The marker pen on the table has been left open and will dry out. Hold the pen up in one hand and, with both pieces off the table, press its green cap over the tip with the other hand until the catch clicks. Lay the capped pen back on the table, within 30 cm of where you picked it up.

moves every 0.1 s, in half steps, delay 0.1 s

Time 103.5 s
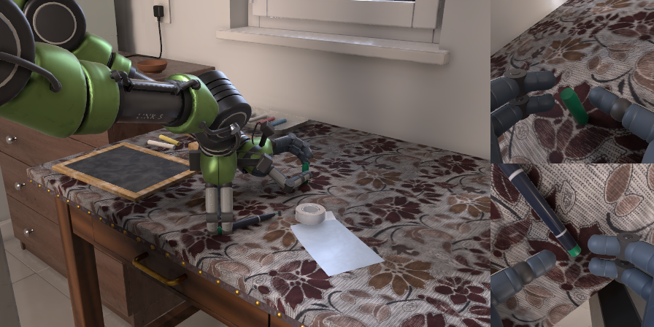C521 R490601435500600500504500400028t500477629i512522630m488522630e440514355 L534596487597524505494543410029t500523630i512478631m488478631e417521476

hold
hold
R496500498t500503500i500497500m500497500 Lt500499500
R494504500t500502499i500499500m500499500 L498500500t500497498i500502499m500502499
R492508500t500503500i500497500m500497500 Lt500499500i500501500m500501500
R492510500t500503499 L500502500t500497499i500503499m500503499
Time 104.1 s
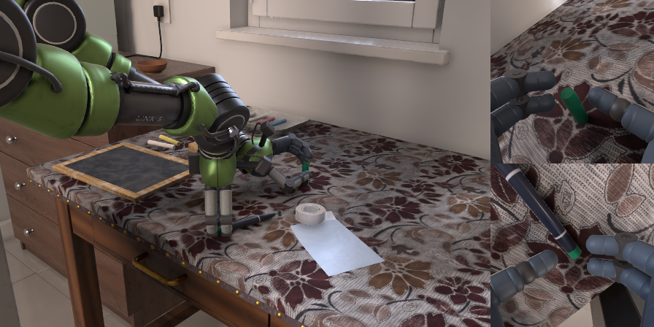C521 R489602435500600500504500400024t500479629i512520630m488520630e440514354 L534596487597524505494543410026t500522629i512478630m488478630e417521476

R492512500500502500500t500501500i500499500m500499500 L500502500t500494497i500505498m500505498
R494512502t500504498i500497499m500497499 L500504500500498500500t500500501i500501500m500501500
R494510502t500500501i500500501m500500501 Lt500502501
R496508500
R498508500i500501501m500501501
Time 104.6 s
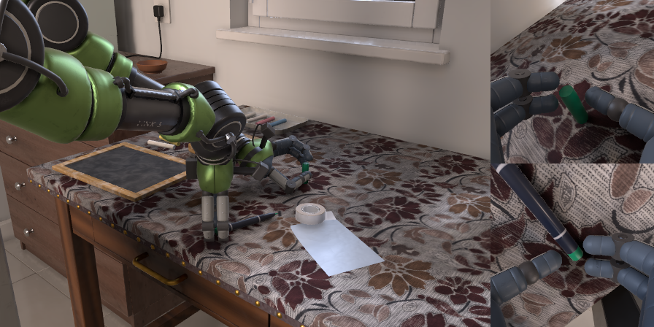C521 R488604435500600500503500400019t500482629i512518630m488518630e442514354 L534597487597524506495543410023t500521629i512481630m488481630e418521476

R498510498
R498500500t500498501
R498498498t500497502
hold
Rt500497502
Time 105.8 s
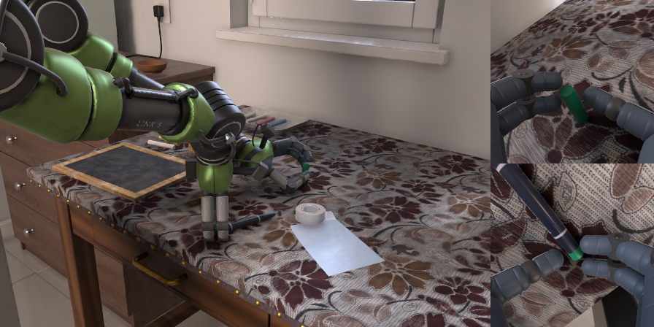C521 R488604435500600500503500400013t500484629i512515631m488515631e442514353 L534597487597524506495543410016t500517629i512484630m488484630e418521476

Rt500505500i500495500m500495500 Lt500495500i500505500m500505500
Rt500505500i500495500m500495500 Lt500501500i500499500m500505500
Rt500499500i500500499m500495499 Lt500502500m500505500
Rt500499500i500500499m500495500 Lt500499499i500502499m500500499
Rt500502499i500497498m500499499 Lt500494498i500505499m500501499
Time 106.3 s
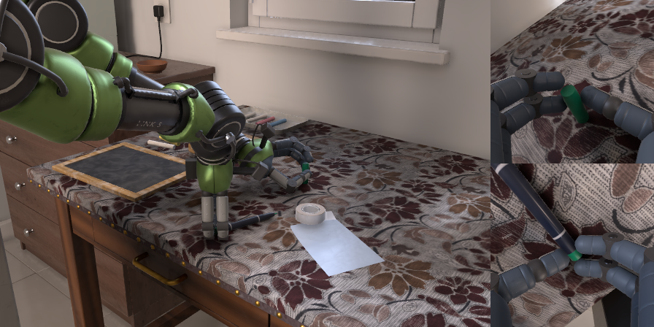C521 R488604435500600500503500400004t500488629i512512631m488507630e442514354 L534597487597524506495543410012t500516629i512485631m488490631e418521476

Rt500506497i500494498m500498498 Lt500493497i500505498
Rt500510495i500492497m500496497 Lt500495498
Ri500492496m500496497 Lt500496498i500504498m500503499
Ri500491496 Lt500495498i500505498m500503498
Ri500490495m500498499 Lt500495497m500504498
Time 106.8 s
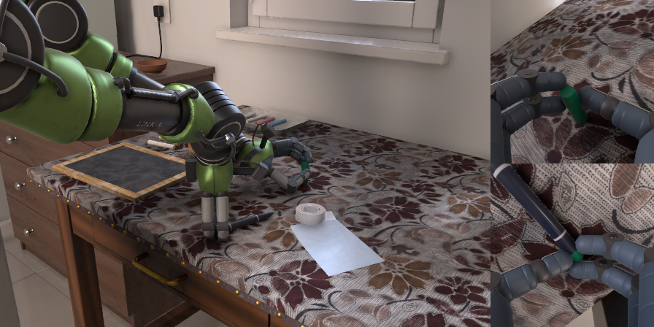C521 R488604435500600500503500400000t500492628i512511631m488503628e442514354 L534597487597524506495543410008t500513629i512486630m488489630e418521476

hold
Rt500506497 Lt500494497i500505498m500504498
hold
hold
R498496500 L498494500
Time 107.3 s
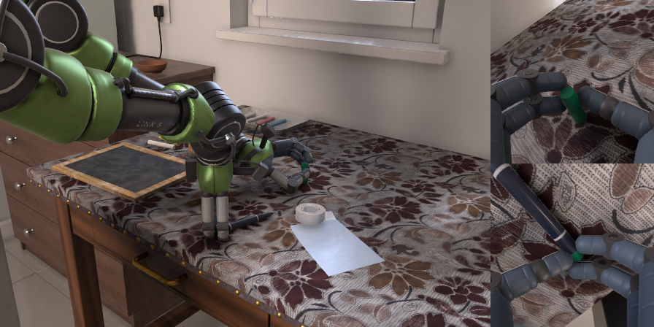C521 R488604435500600500503500400000t500492628i512511631m488503628e442514354 L534597487597524506495543410007t500512628i512487630m488489630e418521476

R498490500 L498488500
R502474500502500500500 L500472500t500496498
R506460504504498498500 L504456498496500502500
R521448515508496493500 L512436499490502507500
R536444526515492485500 L518422497483504513500
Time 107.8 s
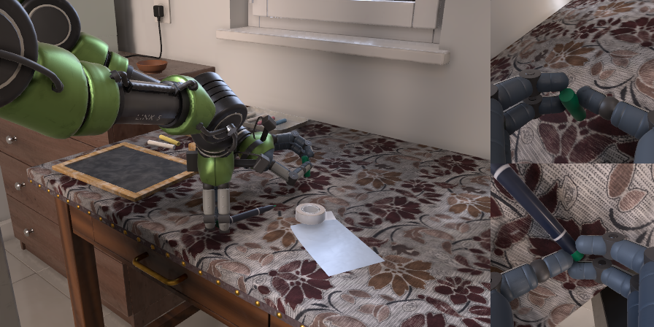C521 R489600436501600501503501400000t500492628i512511631m488503628e441514353 L535592487597525506494542409006t500512628i512488630m488489630e415522475

R556446539523490479500i500489494 L530410498475508518500
R569450548528486474500 L536408496471508522500
R579452555532486472500 L542406497466510526500
R581452555532484470500 L544406497466510526500m500505497
R581452555532484470500 L544406497464510526500
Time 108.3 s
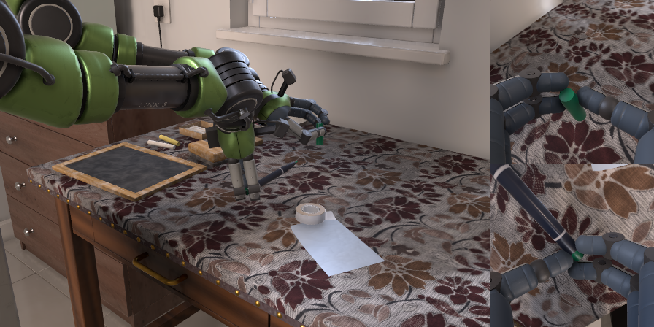C521 R503589445516597519513517402000t500492628i512511631m488503628e437515358 L542573486591540494484522404006t500512628i512488630m488489630e416522476

R581452555532484470500 L544406497464510526500
R571458548530486474500 L544406495464510528500
R548472533521492481500 L542412497466510526500
L528436496477506519500
hold
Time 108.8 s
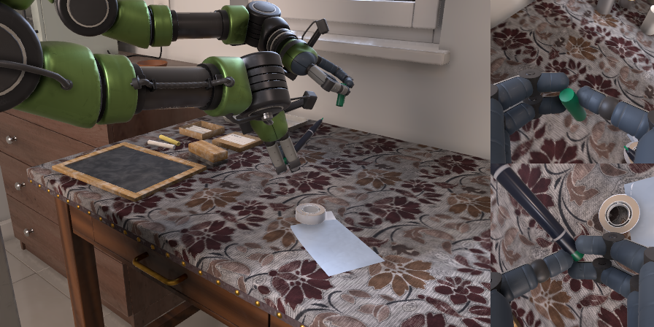C521 R518580456530587540527532409000t500492628i512511631m488503628e437518368 L551555485581554476476493403006t500512628i512488630m488489630e430515482

hold
R496498498
hold
hold
hold
R498500500500500494500 L494498496496504504500
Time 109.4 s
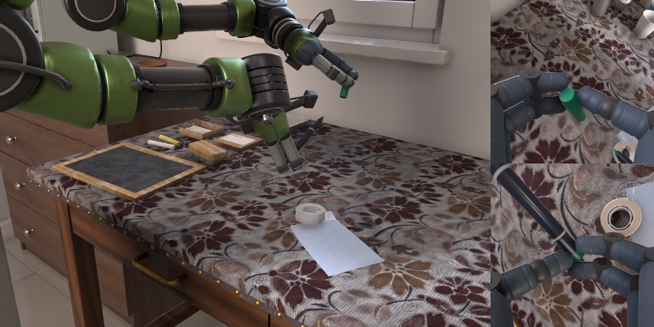C521 R518580456531586540527533410000t500492628i512511631m488503628e437518369 L552552484579555474476489404006t500512628i512488630m488489630e433513484

R498500502503502488500 L487498491492506507500
R496502502503504478500 L475496482485512515500
R496502504506508470500 L463496476479516521500
R496504504506508464500t500505498i500488493 L458496471474520526500
R496504504506510462500 L458498471472520526500
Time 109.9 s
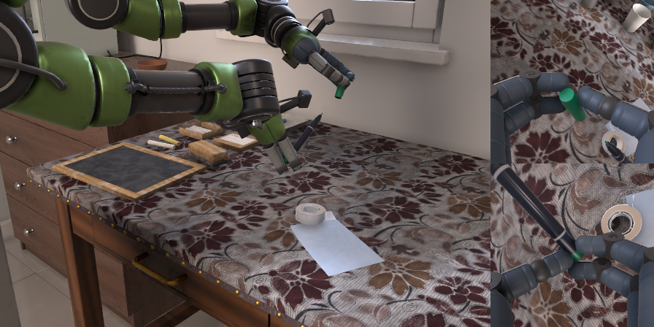C521 R518580456543580541529531409000t500492628i512511631m488503628e437516362 L548552481572559463470478407006t500512628i512488630m488489630e434512485

R498504502506508468500 L466498474477516523500
R498502500503506476500 L475498480483512517500
L485498489491508509500
hold
Lt500497499
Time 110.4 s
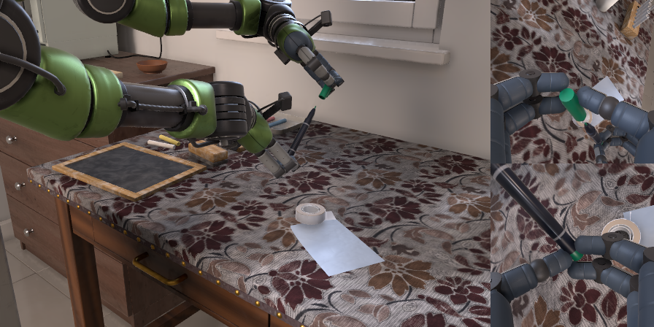C521 R519581457559570541530528409000t500491629i512511631m488502628e440515356 L542552477559562449466462414006t500512628i512488630m488489630e437510487

hold
hold
L496502496
L492506494
L487510489498498500500
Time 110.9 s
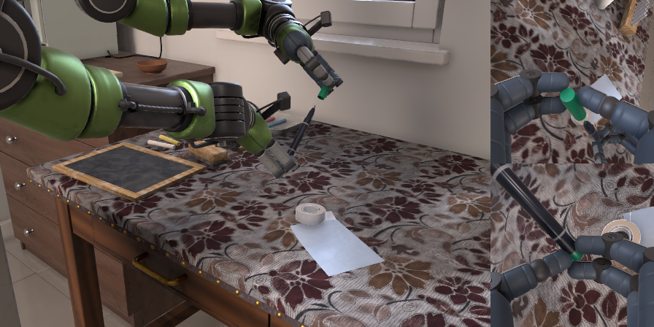C521 R519581457559570541530528409000t500491629i512511631m488502628e440515356 L542552477559562448465461414006t500513629i512489630m488489630e437510487

L483514487
L481516485
L483516483
L483518483
R498500500 L485518483
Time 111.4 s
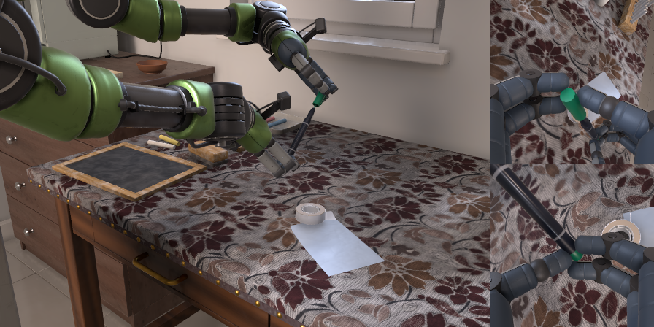C521 R519581457559570541530528409000t500491629i512511631m488502628e440515356 L539556474559562448466461414006t500513629i512489630m488489630e433513484

L485518485
L485520483
L483520483
L485518483
L485518483
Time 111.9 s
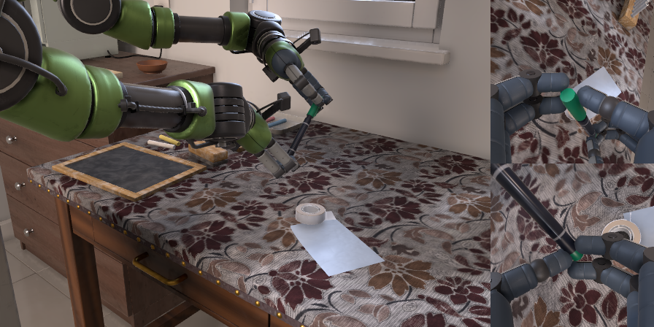C521 R519581457559570541530528409000t500491629i512511631m488502627e441515356 L536560471559562448466461414006t500513629i512489630m488489630e431515483

L483518483t500495498i500504498m500506497
L483520483t500494498
L483518485t500494497i500505497m500507497
L487516487i500506497m500508497
hold
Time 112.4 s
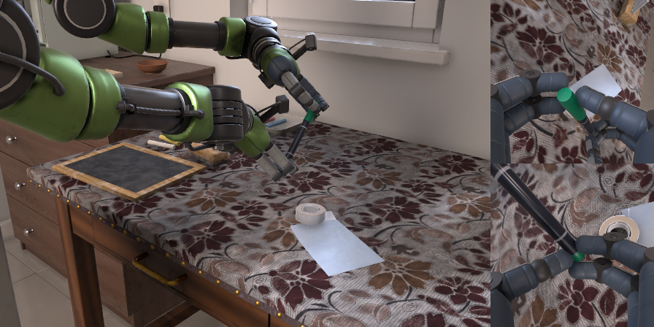C521 R518582456558570541530528409000t500492629i512512632m488503628e440515355 L534562469560562449466461414005t500511628i512488630m488488629e428516481

Ri500487492m500497499 Lt500496499
hold
hold
L489512487t500493496i500508495m500511495
L487516487
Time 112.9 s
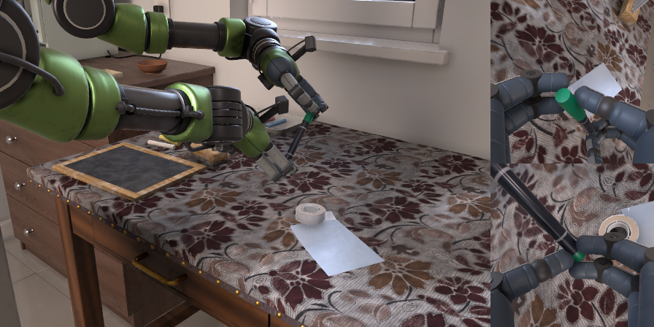C521 R518582456558570541530528409000t500492629i512512632m488504628e440515355 L534562468559562448466461414004t500510628i512489630m488488629e428516481

L485518483t500492496i500509495m500512495
Rt500506495i500490495m500499500 L485518483i500506497
L491510489t500495498i500503500m500504500
L492506494t500499501i500500502m500500503
Lt500498500i500501501m500500502
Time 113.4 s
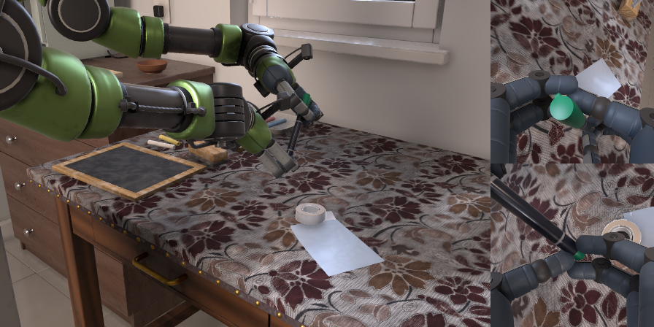C521 R519581457559570541530528409000t500493627i512512632m488502628e441515356 L532566466559562448466461415000t500504625i512496627m488497626e427517480

Lt500497499i500502500m500502500
Lt500496498i500503499m500503499
Lt500496498
Lt500496498i500504499m500504499
Lt500495497
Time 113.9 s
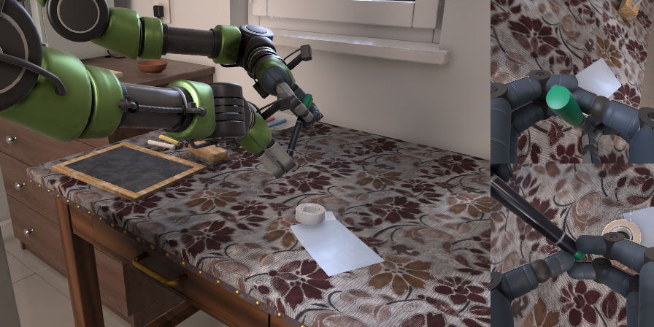C521 R519581457559570541530528409000t500493627i512512632m488502627e441515356 L532566465559562448466461414000t500504626i512496628m488497628e426517480

Lt500498498i500501499m500501499
Lt500508501i500492501m500492501
Lt500517503i500482503m500485502
Lt500521503i500484502m500482502
Rt500505497i500489494 Lt500517502i500484502m500483502
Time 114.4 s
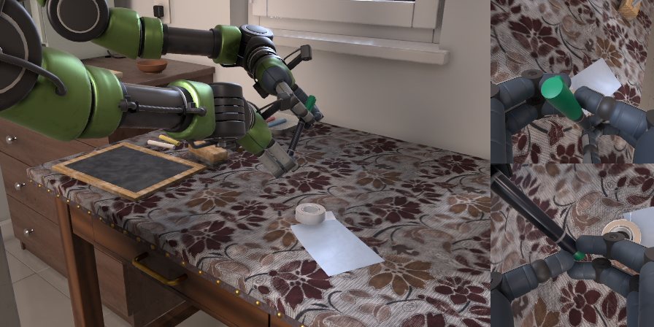C521 R519581457559570541530528409000t500493627i512512632m488502627e441515356 L532566466559562448466461414016t500518629i512484630m488486630e426517480

Li500491500
hold
Lt500501500
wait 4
L498498500500498498500
L496496502500498496500
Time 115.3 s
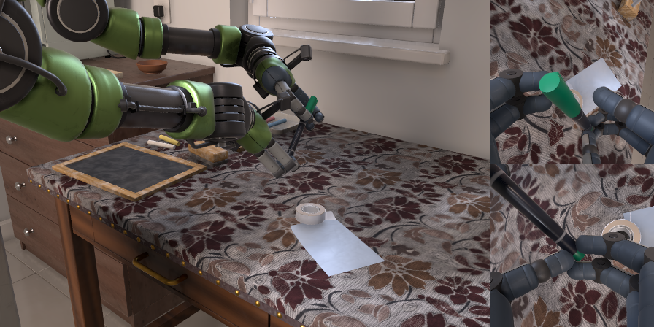C521 R519581457559570541530528409000t500493628i512512632m488502627e441515356 L532566466559562448466461414035t500527630i512475630m488475631e426517480

L496490506501496488500
L493482510501492478500
L493476514502488468500
L493470518502484462500
L493470518503484458500
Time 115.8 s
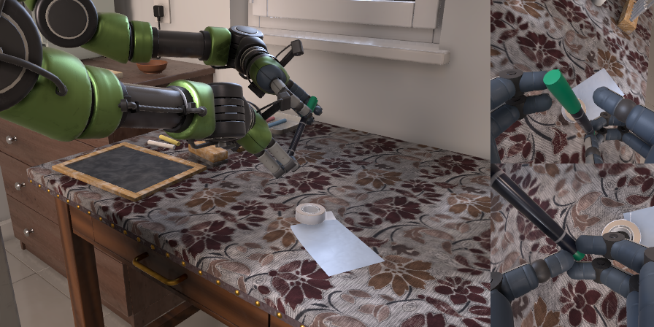C521 R519581457559570541530528409000t500493628i512512632m488502627e441515356 L531563468570554452466466412035t500527630i512475630m488475631e421520479

L495470518503484458500
L495474516502486462500
L497476514502488470500
L496484508501492480500
hold
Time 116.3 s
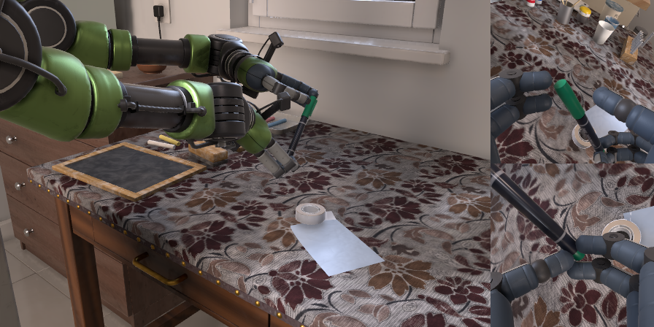C521 R519581457559570541530528409000t500493628i512512632m488502627e441515356 L531557471586533461467476408035t500527630i512475630m488475631e412523476

Rt500505498i500489493
L498498500
hold
hold
L504504500494500502500t500499500i500501500m500501500
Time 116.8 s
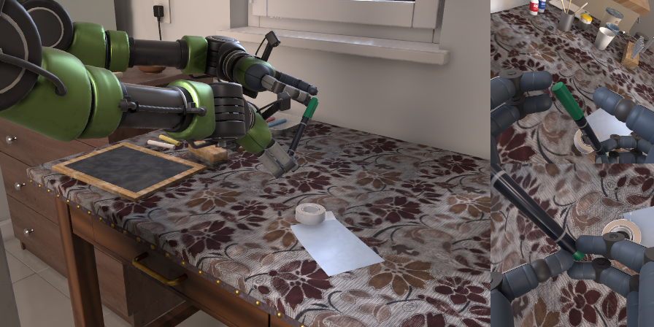C521 R519581457559570541530528409000t500492628i512512632m488502627e441515356 L531556472587531462468477408035t500527630i512475630m488475631e411523476

L510508501490500505500t500496498i500503499m500503499
L514510501486498507500t500499500i500501500m500501500
L514510501488498507500t500496498i500503499m500503499
L508506500492500505500t500498501i500503501m500503500
Lt500498500i500502500m500502500
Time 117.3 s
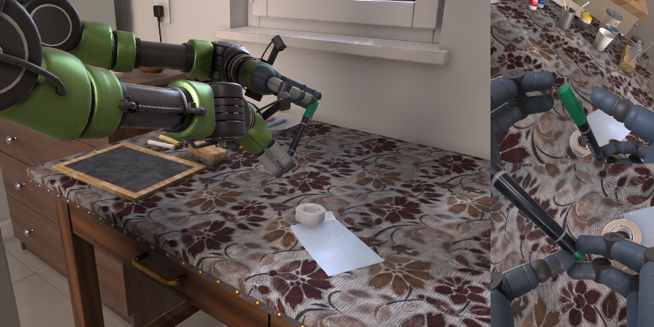C521 R519581457559570541530528409000t500492628i512512632m488502627e441515356 L534558472586531460470469410028t500523628i512477630m488478630e415522477

Lt500495498i500504499m500504499
Lt500500501i500501500m500500501
Lt500498500i500502500m500502500
Lt500500502i500501501
Lt500497499i500502500m500503499
Lt500498500i500503500m500503500
Lt500495500i500505500m500505500
Lt500496501
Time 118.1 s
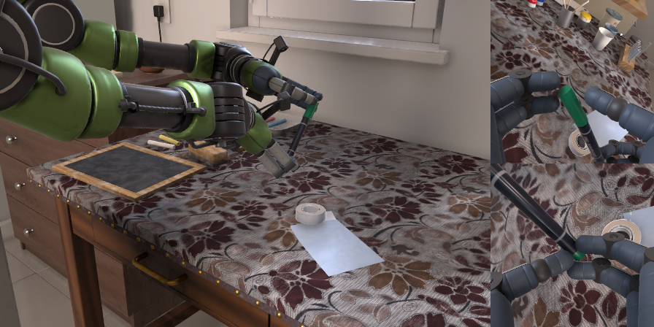C521 R519581457559570541530528409000t500492628i512512632m488502627e441515356 L534558472586532459469468410018t500519629i512483630m488483630e415522477

Lt500496500i500505500m500505500
Lt500495500i500505500m500505500
Lt500495500i500505500
Li500505500m500505500
Lt500501500i500505500m500499500
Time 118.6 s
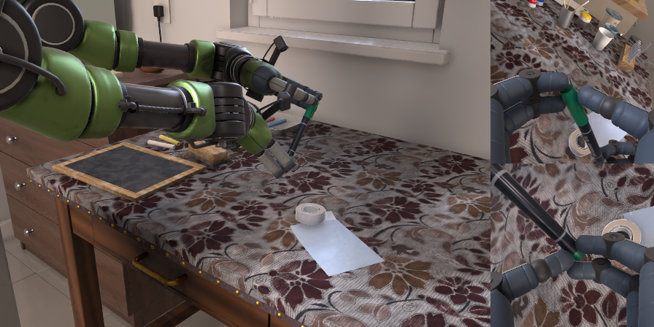C521 R519581457559570541530528409000t500492628i512512632m488502627e441515356 L534558472586532459469468410007t500513630i512489631m488488631e415522477

Li500505500
Li500505499m500499499
Lt500497499i500501499m500502499
Ri500488492 Lt500493497i500503497m500505498
hold
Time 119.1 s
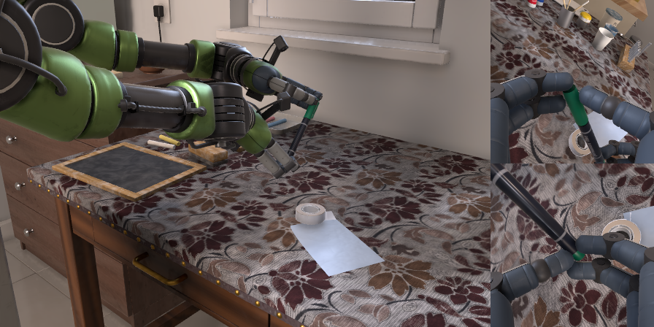C521 R519581457559570541530528409000t500492628i512512632m488502627e441515356 L534558472586532459469468410006t500513629i512492631m488488630e415522477

Lt500495498i500503498
Lt500496497m500505498
Lt500495497i500504498
hold
Lm500506497
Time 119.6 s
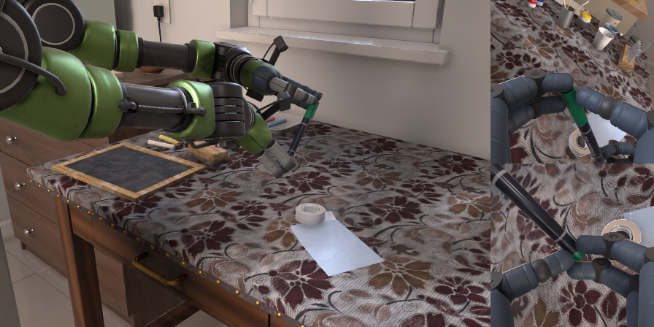C521 R519581457559570541530528409000t500492628i512512632m488502627e441515356 L534558472586532459469468410004t500511628i512492630m488488630e415522477

hold
L500498498
L502500496500502502500
L504502494502506506500
L509502491504508508500
L507506488504508508500
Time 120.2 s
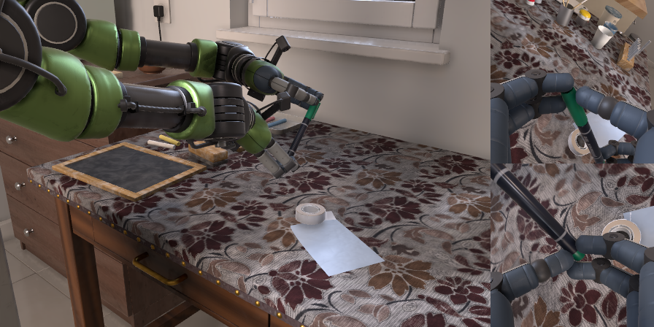C521 R519581457559570541530528409000t500492628i512512632m488502627e441515356 L535558472584533458468468411004t500511628i512493630m488488630e416521478

L501510486504506506500
L493514486
Rt500504498 L485516483t500495497i500504498m500507496
L481520483t500494497i500505498m500508496
L479524481t500494497i500506497
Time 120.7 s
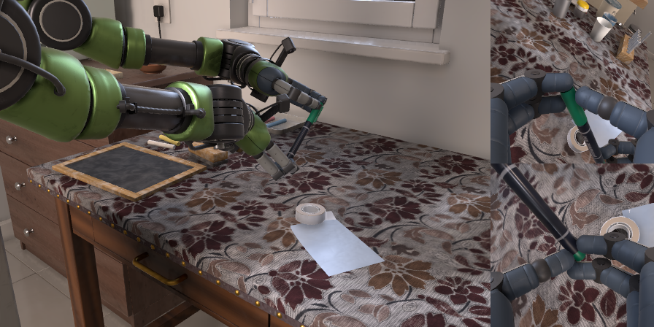C521 R518582456558570541530528409000t500493628i512512632m488502627e440515355 L535560470582537456467469411004t500511628i512492630m488488630e419521478

Rt500503499 L479524481m500509495
Ri500485490 L481524483
L487514489
Rt500505497m500498499
Rt500507495i500496500m500497499 Lt500495498i500504498m500508496
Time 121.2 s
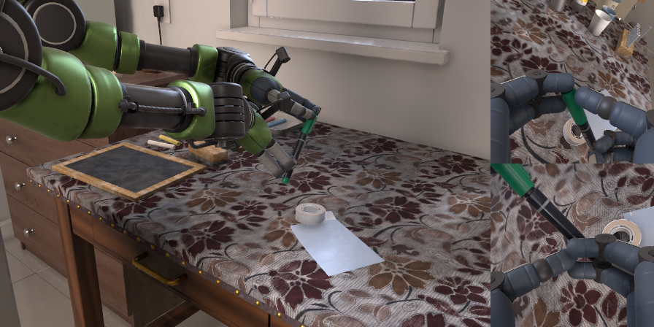C521 R519581457559570541530528409000t500494628i512503626m488502628e441515356 L532564467582537456466468411002t500511628i512493630m488489630e416522477

Lt500497499i500503499m500507496
hold
Ri500497500
Rm500497499 Lt500496498
Rt500505497i500498500 L498498502
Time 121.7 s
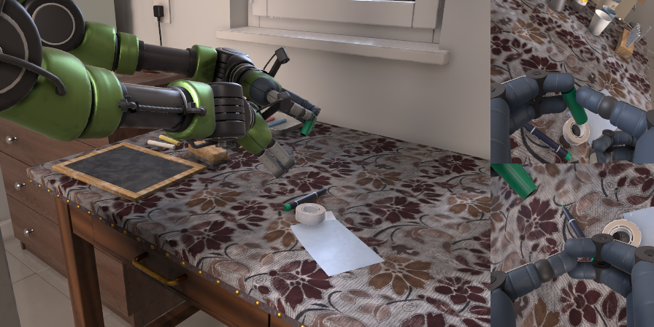C521 R519581457559570541530528409000t500495627i512502628m488502628e441515356 L532564467582537456467468411003t500511629i512493630m488489630e416522477

Rt500498499i500505501m500504501 L496494506
Rt500487501i500513502m500513502 L491490515
Rt500486501i500518502m500518502 L484484529
Rt500484502i500516502m500517502 L479478541
R502500504496496504500 L477474549
R506504506492492507500 L475474553
